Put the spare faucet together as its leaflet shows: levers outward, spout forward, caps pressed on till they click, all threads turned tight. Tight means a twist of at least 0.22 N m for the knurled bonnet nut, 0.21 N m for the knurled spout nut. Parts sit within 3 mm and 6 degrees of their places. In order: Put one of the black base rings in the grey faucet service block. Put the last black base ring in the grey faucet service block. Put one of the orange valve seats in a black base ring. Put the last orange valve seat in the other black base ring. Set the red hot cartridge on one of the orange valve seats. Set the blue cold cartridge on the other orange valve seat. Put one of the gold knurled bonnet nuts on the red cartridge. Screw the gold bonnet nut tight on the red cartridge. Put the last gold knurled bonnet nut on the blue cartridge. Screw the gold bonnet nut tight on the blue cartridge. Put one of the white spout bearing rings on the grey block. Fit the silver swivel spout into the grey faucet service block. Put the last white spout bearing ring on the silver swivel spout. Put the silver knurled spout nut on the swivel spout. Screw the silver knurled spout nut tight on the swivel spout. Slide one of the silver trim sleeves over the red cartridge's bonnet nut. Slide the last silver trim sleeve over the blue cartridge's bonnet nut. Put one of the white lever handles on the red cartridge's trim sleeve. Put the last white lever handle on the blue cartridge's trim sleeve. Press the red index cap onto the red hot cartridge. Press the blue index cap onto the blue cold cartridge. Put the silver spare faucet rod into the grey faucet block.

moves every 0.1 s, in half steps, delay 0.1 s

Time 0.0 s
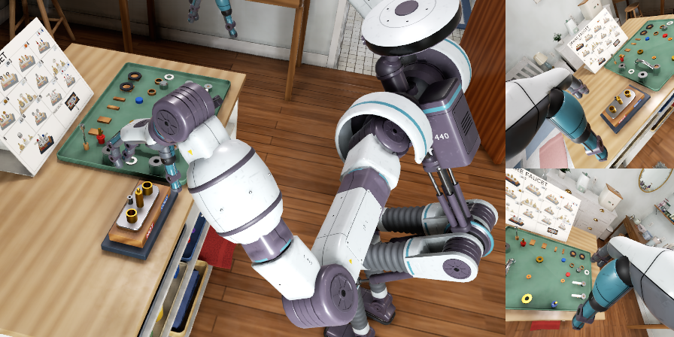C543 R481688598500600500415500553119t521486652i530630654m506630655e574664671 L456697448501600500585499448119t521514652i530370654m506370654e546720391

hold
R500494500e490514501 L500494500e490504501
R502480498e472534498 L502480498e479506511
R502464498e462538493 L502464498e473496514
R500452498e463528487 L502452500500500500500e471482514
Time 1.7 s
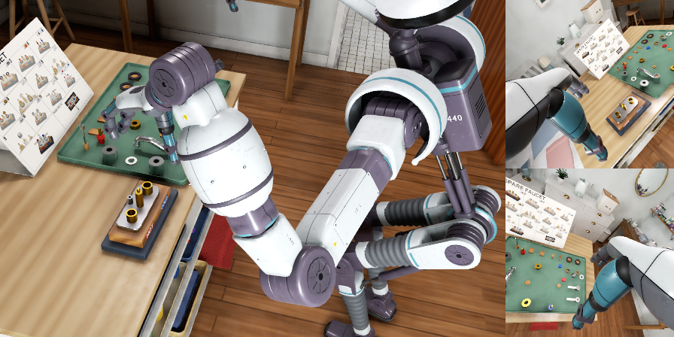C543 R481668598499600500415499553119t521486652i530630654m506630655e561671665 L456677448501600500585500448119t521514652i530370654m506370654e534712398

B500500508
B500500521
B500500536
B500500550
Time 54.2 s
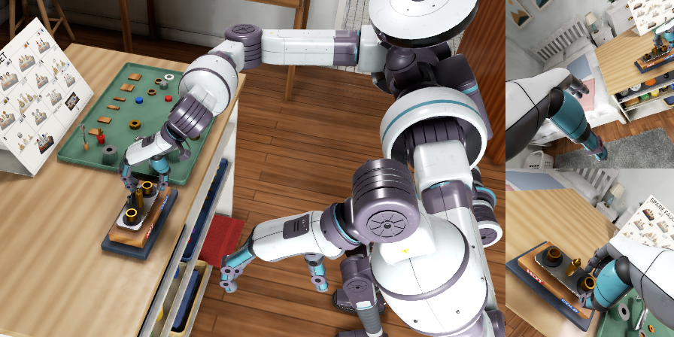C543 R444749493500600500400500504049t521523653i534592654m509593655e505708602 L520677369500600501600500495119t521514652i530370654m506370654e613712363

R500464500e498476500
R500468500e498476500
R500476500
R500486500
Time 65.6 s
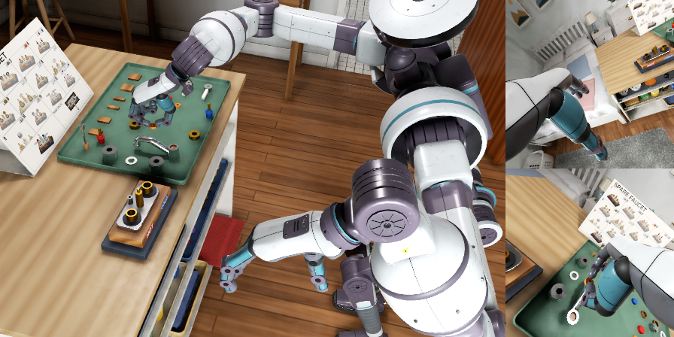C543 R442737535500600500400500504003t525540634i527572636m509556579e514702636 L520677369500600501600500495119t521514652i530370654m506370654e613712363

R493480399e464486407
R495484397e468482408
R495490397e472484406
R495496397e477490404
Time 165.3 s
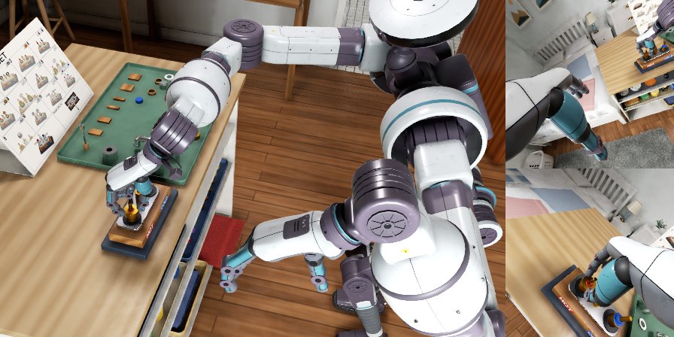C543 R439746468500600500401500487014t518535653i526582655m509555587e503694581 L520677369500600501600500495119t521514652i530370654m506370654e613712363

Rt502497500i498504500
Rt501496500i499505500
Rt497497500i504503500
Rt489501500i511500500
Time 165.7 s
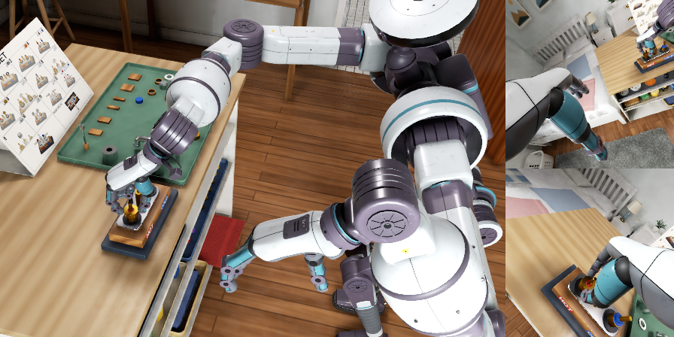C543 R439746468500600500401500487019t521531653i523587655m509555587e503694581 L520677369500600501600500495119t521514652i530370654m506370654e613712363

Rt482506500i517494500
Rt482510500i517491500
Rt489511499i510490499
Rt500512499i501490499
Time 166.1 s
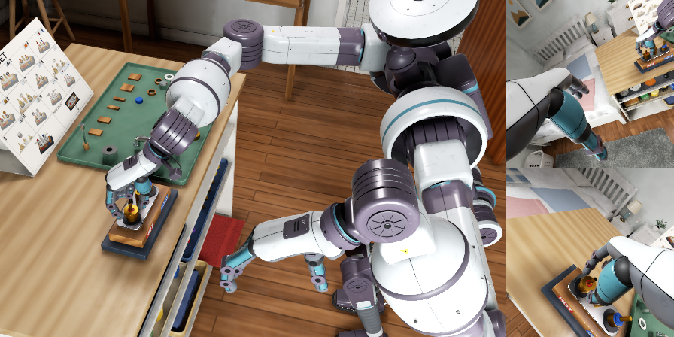C543 R439746468500600500401500487011t502536654i542581655m509555587e503694581 L520677369500600501600500495119t521514652i530370654m506370654e613712363

Rt508513499i495488498
Rt510512499i493488497
Rt510507500i494492498
Rt511506500i494494498
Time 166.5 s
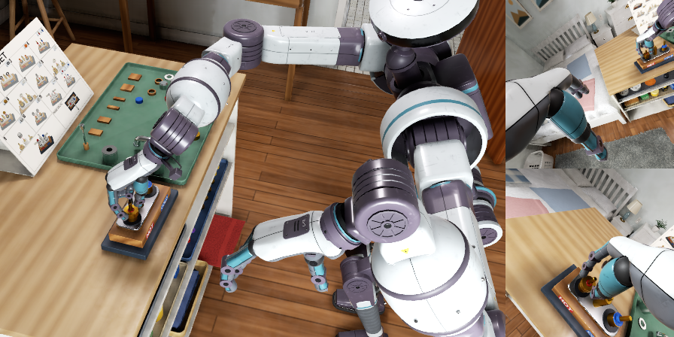C543 R439746468500600500401500487000t502544653i541574654m509555587e503694581 L520677369500600501600500495119t521514652i530370654m506370654e613712363

Rt512505499i493494497
Rt514505499i493494497
R500502500t515506498i492494497
Rt515508498i491493497
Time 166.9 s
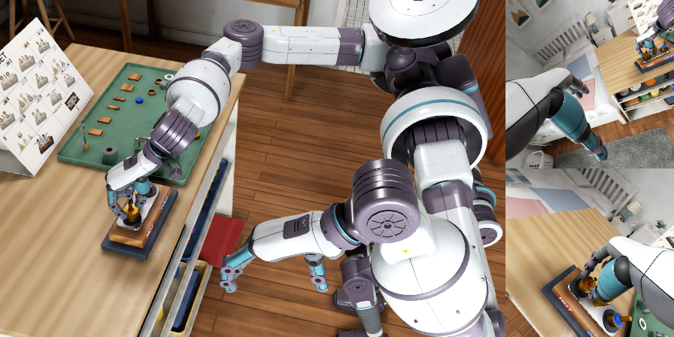C543 R439746468500600500401500487007t507539653i536578655m509555587e503694581 L520677369500600501600500495119t521514652i530370654m506370654e613712363

Rt515509497i491492497
Rt514511497i493491497
hold
Rt504499500i497502500
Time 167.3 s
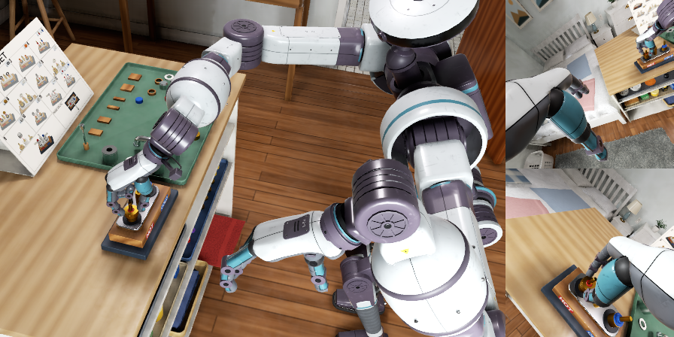C543 R439746468500600500401500487014t519534653i525583655m509555587e503694581 L520677369500600501600500495119t521514652i530370654m506370654e613712363

Rt501496500i499505500
Rt498496500i501504500
Rt492499500i508502500
Rt485504500i515496500
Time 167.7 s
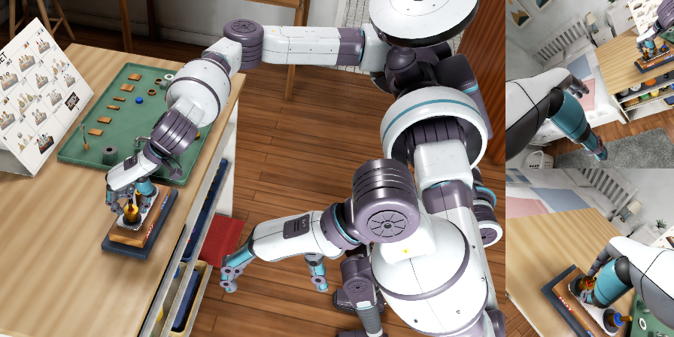C543 R439746468500600500401500487020t520531654i524587655m509555587e503694581 L520677369500600501600500495119t521514652i530370654m506370654e613712363

Rt481509500i518491500
Rt486511499i513490499
Rt495511499i504490499
Rt505512499i496489498
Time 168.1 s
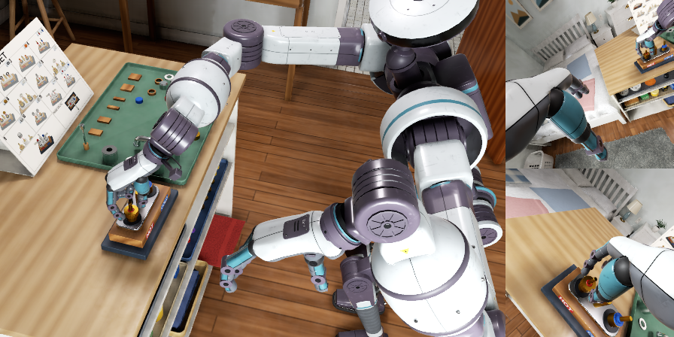C543 R439747468500600500401500487007t500539653i543578654m509555587e503694581 L520677369500600501600500495119t521514652i530370654m506370654e613712363

Rt510512499i493488497
Rt511508500i494492498
Rt511507500i495493498
Rt512506499i494493497
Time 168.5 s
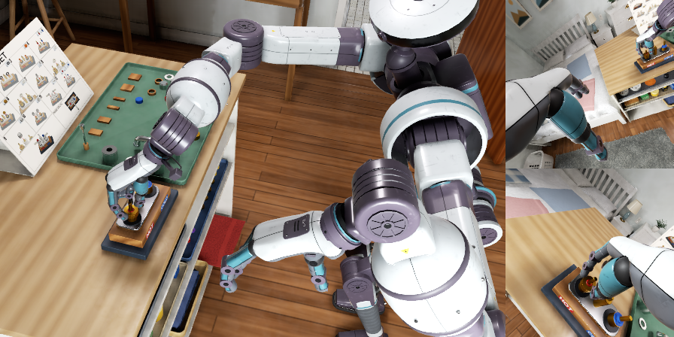C543 R439746468500600500401500487002t503542653i540575655m509555587e503694581 L520677369500600501600500495119t521514652i530370654m506370654e613712363

Rt513506498i493494497
Rt514506498i492494497
Rt514508498i491493497
Rt515509497i492492497
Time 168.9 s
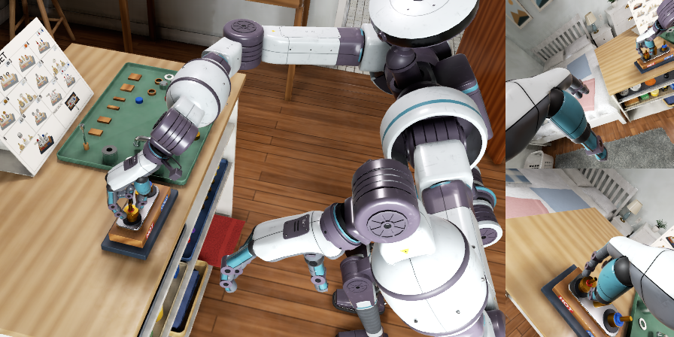C543 R439747468500600500401500487009t509537653i534579655m509555587e503694581 L520677369500600501600500495119t521514652i530370654m506370654e613712363

Rt514511497i493491497
Ri495490497
Rt504499500i496502500
Rt502497500i498504500
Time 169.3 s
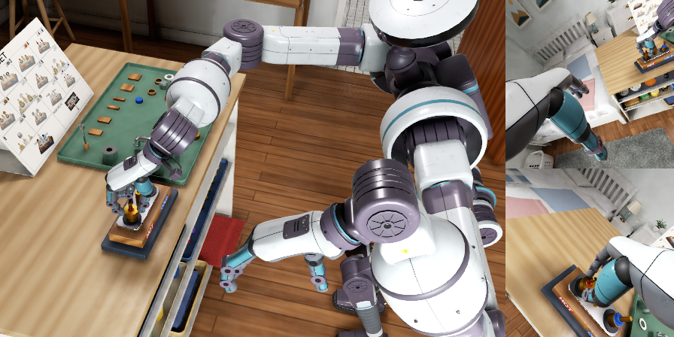C543 R439746468500600500401500487014t520534654i524583655m509555587e503694581 L520677369500600501600500495119t521514652i530370654m506370654e613712363

Rt501496500i500505500
Rt495497500i505503500
Rt487501500i512499500
Rt481507500i517493500
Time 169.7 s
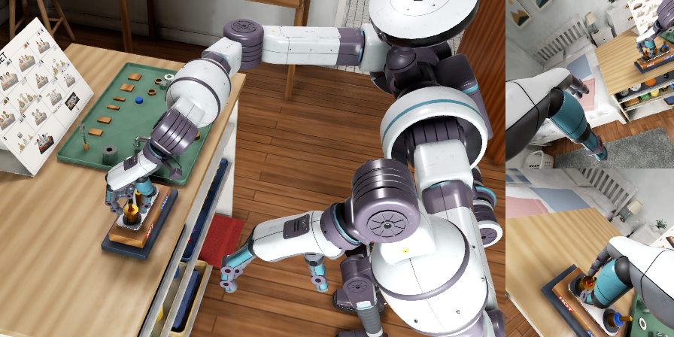C543 R439746468500600500401500487020t519530654i526588655m509555587e503694581 L520677369500600501600500495119t521514652i530370654m506370654e613712363

Rt482511499i516490500
Rt491511499i508490499
Rt502512499i500489498
Rt510512499i494488497
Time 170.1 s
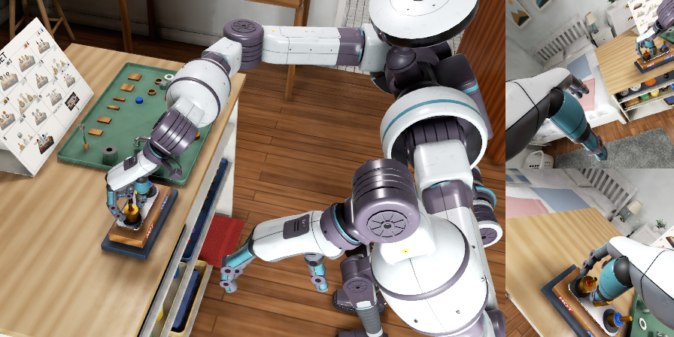C543 R439746468500600500401500487005t500541653i543577654m509555587e503694581 L520677369500600501600500495119t521514652i530370654m506370654e613712363

Rt512508500i494491498
hold
Rt511506500i494493498
Rt512506499i493494497
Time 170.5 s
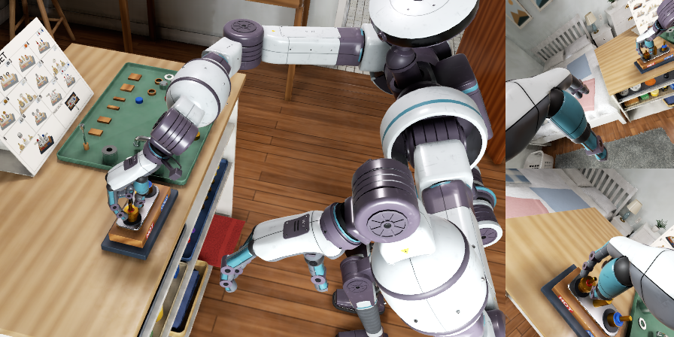C543 R439746468500600500401500487002t503543653i540575654m509555587e503694581 L520677370500600501600500495119t521514652i530370654m506370654e613712363

Rt514506498i492494497
R500502500t515507498i491494497
Rt515508497i491493497
Rt515510497i492492497
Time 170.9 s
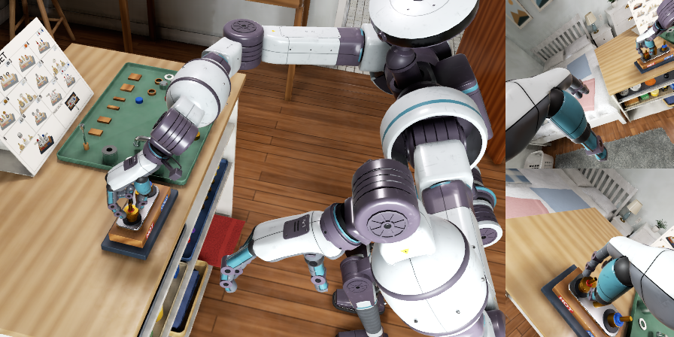C543 R439746468500600500401500487010t510537653i532580655m509555587e503694581 L520677369500600501600500495119t521514652i530370654m506370654e613712363

Rt513511497i494490497
Rt506500500i495501500
Rt503498500i497503500
Rt501496500i499505500
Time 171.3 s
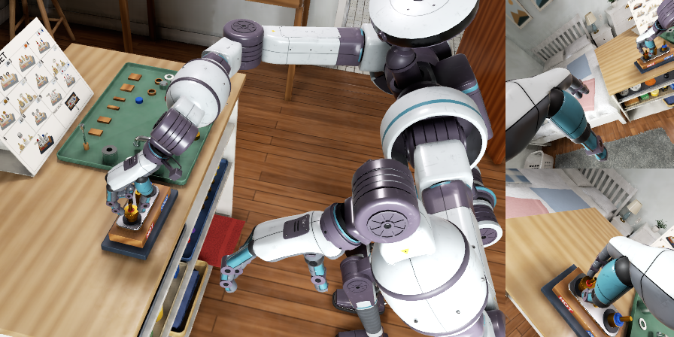C543 R439747468500600500401500487016t520533653i523584655m509555587e503694581 L520677369500600501600500495119t521514652i530370654m506370654e613712363

Rt498497500i503503500
Rt491500500i510500500
Rt483505500i516495500
Rt481510500i517491500
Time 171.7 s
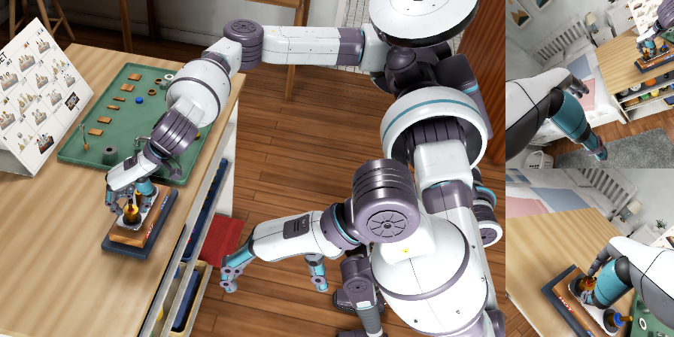C543 R439747468500600500401500487020t515531653i529587655m509555587e503694581 L520677369500600501600500495119t521514652i530370654m506370654e613712363

Rt487511499i511490499
Rt498511499i503490499
Rt507512499i496489498
Rt510512499i493488497
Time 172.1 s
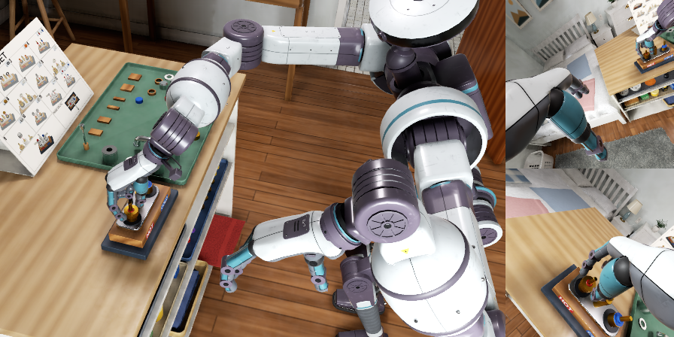C543 R439747468500600500401500487002t501542653i542575654m509555587e503694581 L520677369500600501600500495119t521514652i530370654m506370654e613712363

Rt511507500i494492498
Rt511506500i494493498
Rt512505500i494494498
Rt513506499i493494497
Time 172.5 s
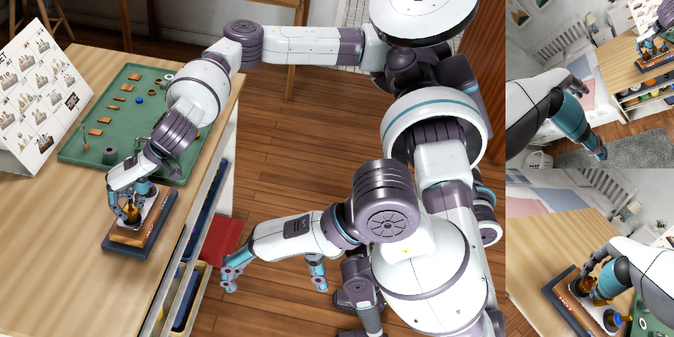C543 R439747468500600500401500487003t504542653i539575655m509555587e503694581 L520677369500600501600500495119t521514652i530370654m506370654e613712363

Rt514506498i492494497
Rt515507498i491493497
Rt515509497i492492497
Rt514511497i493491497
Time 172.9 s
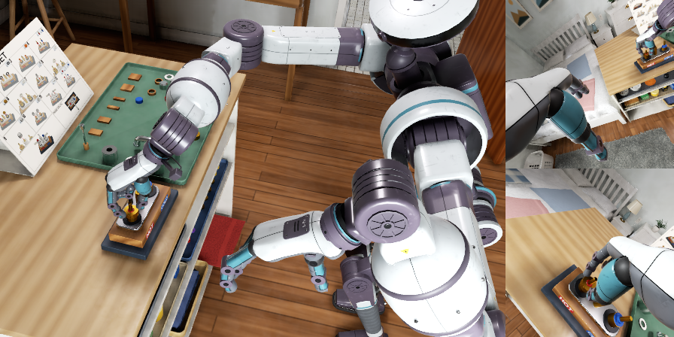C543 R439747468500600500401500487012t512536654i530581655m509555587e503694581 L520677369500600501600500495119t521514652i530370654m506370654e613712363

hold
Rt504499500i496502500
Rt501496500i498505500
Ri500505500
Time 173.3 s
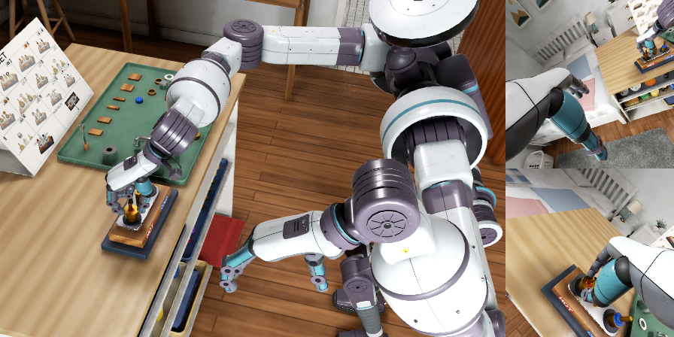C543 R439747468500600500401500487016t521533654i523584655m509555587e503694581 L520677369500600501600500495119t521514652i530370654m506370654e613712363

Rt494498499i507502499
Rt486503500i514497500
Rt481508500i518492500
Rt484510500i515490500
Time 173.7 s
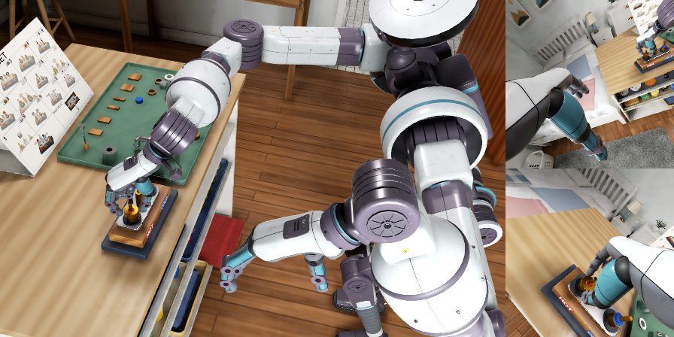C543 R439747468500600500401500487018t512532653i533586655m509555587e503694581 L520677369500600501600500495119t521514652i530370654m506370654e613712363

Rt493511499i506490499
Rt504512499i498489498
Rt510513499i493488497
Rt511507500i494492498
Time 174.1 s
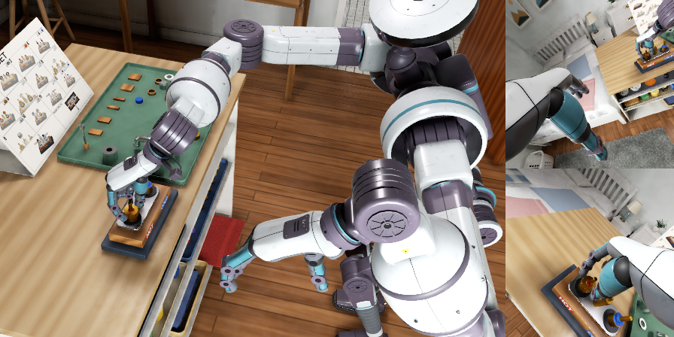C543 R439747468500600500401500487001t502543653i542574654m509555587e503694581 L520677369500600501600500495119t521514652i530370654m506370654e613712363

Rt511507500i494493498
Rt511506500i494494498
Rt512506499i493494497
Rt514506498i492494497
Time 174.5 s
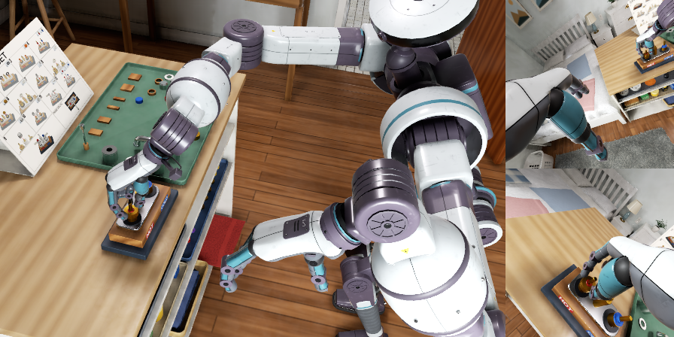C543 R439747468500600500401500487004t504541653i538576655m509555587e503694581 L520677369500600501600500495119t521514652i530370654m506370654e613712363

Rt515507498i491494497
Rt515508497i491493497
Rt514510497i492491497
Rt512512497
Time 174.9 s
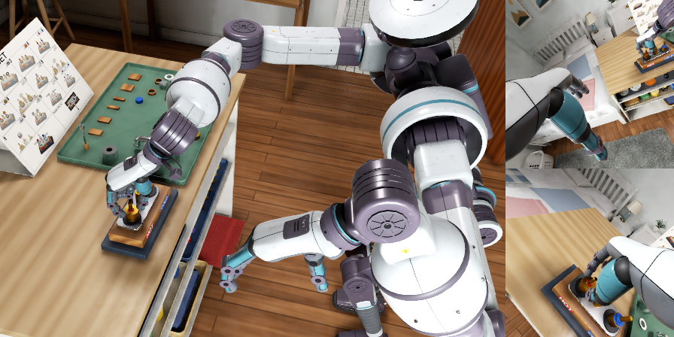C543 R439747468500600500401500487013t514535653i528582655m509555587e503694581 L520677369500600501600500495119t521514652i530370654m506370654e613712363

Rt506500500i496501500
R500500500t503498499i498504500
Rt501496499i499505500
Rt497497500i504503500
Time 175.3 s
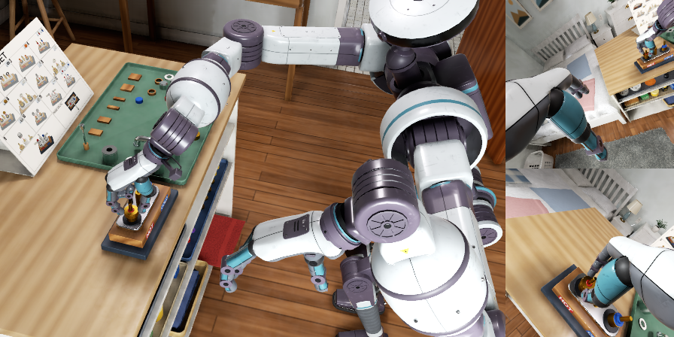C543 R439747468500600500401500487017t521532653i523585655m509555587e503694581 L520677369500600501600500495119t521514652i530370654m506370654e613712363

Rt489501500i511499500
Rt482506500i517494500
Rt482511500i517490500
Rt489511500i510490500
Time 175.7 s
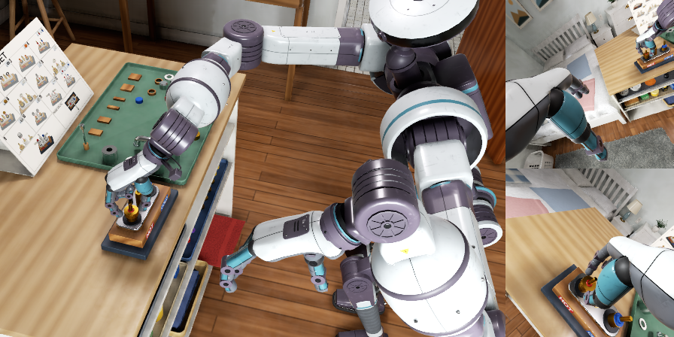C543 R439747468500600500401500487016t507533653i537584655m509555587e503694581 L520677369500600501600500495119t521514652i530370654m506370654e613712363

Rt500512500i501490499
Rt508513499i494488497
Rt510512499i493489497
Rt511507500i494493498
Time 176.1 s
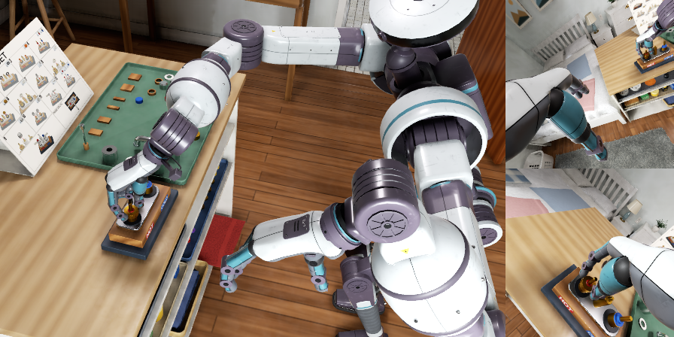C543 R439747468500600500401500487001t502543653i541574654m509555587e503694581 L520677369500600501600500495119t521514652i530370654m506370654e613712363

Rt511506500
Rt513506499i494494497
Rt514506498i493494497
Rt515507498i492494497
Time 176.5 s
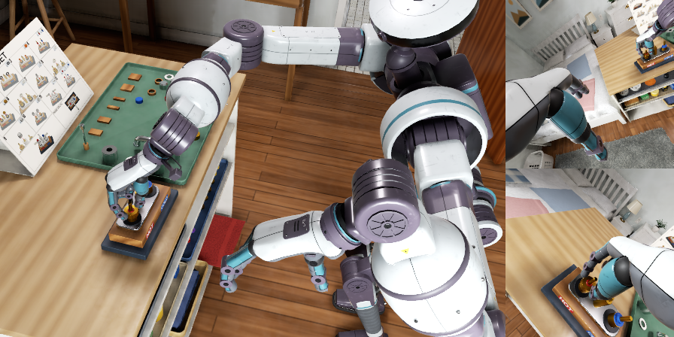C543 R439747468500600500401500487005t505540654i538576655m509555587e503694581 L520677369500600501600500495119t521514652i530370654m506370654e613712363

Rt515508497i491494497
Rt514510497i491492497
Rt513511497i492491497
Rt511512497
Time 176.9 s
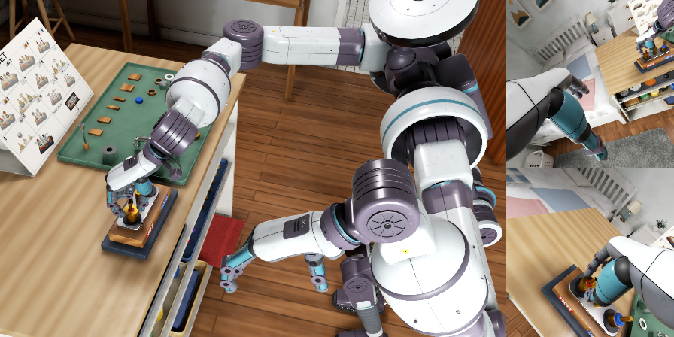C543 R439747468500600500401500487013t516535653i527582655m509555587e503694581 L520677369500600501600500495119t521514652i530370654m506370654e613712363

Rt504499500i497503500
Rt501496499i499505500
Rt498496499i502505500
R500502500t491499500i508502500
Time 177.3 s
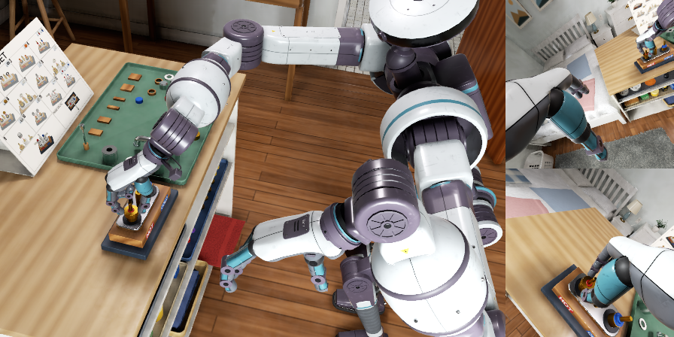C543 R439747468500600500401500487018t521532653i523586655m509555587e503694581 L520677369500600501600500495119t521514652i530370654m506370654e613712363

Rt484504500i515496500
Rt481509500i518491500
Rt486511500i513490500
Rt496511500i505490499
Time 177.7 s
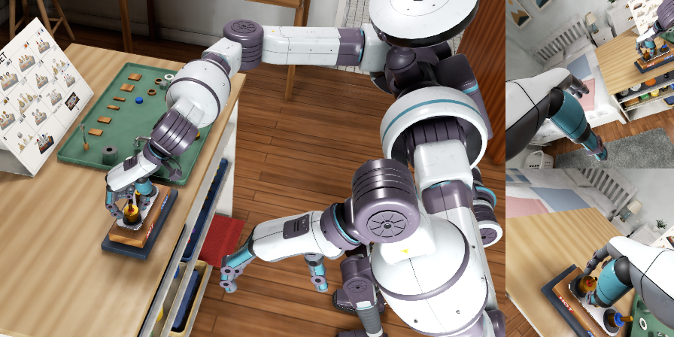C543 R439747468500600500401500487012t503535653i540582655m509555587e503694581 L520677369500600501600500495119t521514652i530370654m506370654e613712363

Rt505512500i496489498
Rt510512499i493488497
Rt511508500i494492498
Rt511507500i495493498
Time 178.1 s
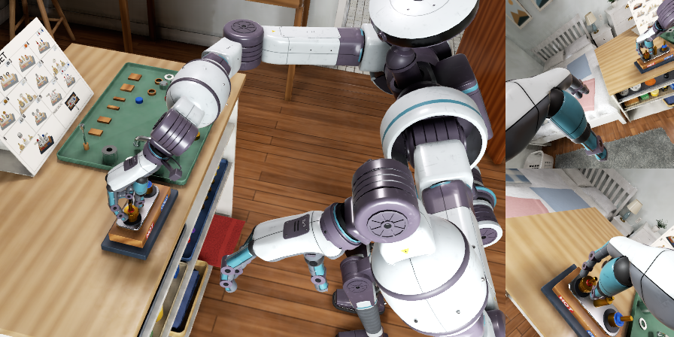C543 R439747468500600500401500487001t502543653i540574654m509555587e503694581 L520677369500600501600500495119t521514652i530370654m506370654e613712363

Rt511506499i494494497
Rt513506499i493494497
Rt514506498i492494497
Rt515507497i491493497
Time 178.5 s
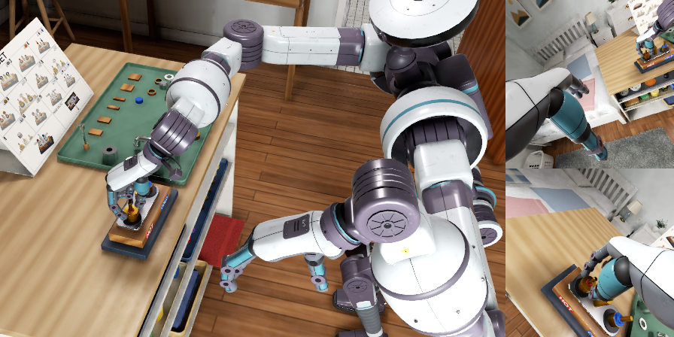C543 R439747468500600500401500487007t506539653i536578655m509555587e503694581 L520677369500600501600500495119t521514652i530370654m506370654e613712363

Rt515509497i491492497
Rt514511497i492491497
Rt512513497
Rt504500500i497502500
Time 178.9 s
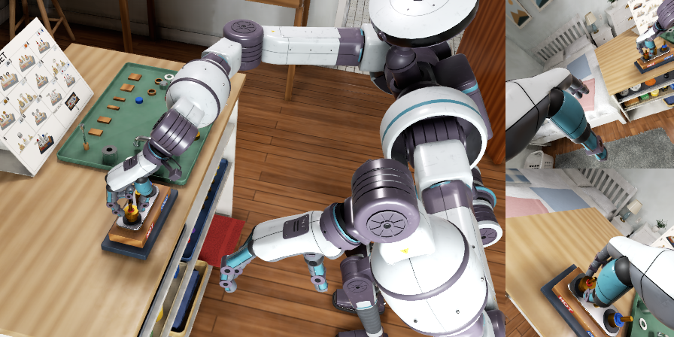C543 R439747468500600500401500487014t518534654i525582655m509555587e503694581 L520677369500600501600500495119t521514652i530370654m506370654e613712363

Rt502497499i499504500
Rt500496499i500505500
Rt495498500i505503500
Rt487502500i512499500
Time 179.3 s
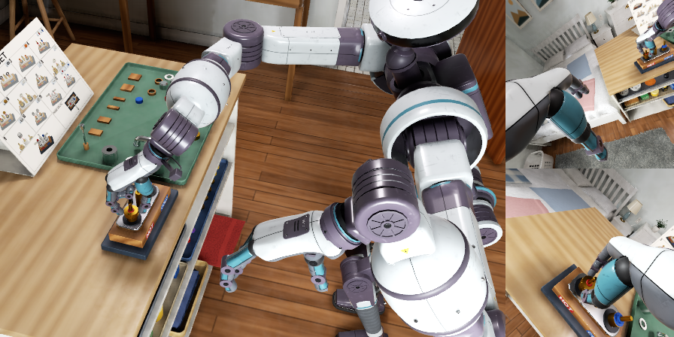C543 R439747468500600500401500487020t521531653i523587655m509555587e503694581 L520677369500600501600500495119t521514652i530370654m506370654e613712363

Rt482507500i518493500
Rt483511500i516490500
Rt491511500i508490499
Rt501512500i499489499
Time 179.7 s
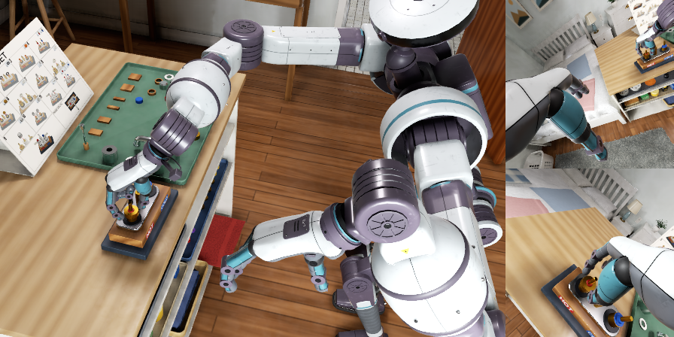C543 R439747468500600500401500487010t501537653i542580655m509555587e503694581 L520677369500600501600500495119t521514652i530370654m506370654e613712363

Rt509513499i494488497
Rt512508500i494491498
hold
Rt511505500i494494498
